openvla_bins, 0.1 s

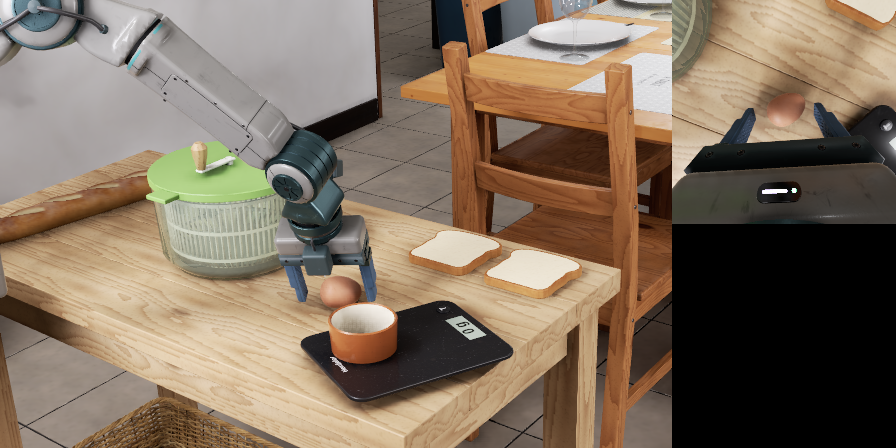R 0 89 1502, 19 71 68, 97 -2 -25, 85. Camera 689, -6 -92 -39

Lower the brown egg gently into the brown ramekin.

127 128 128 131 153 140 197
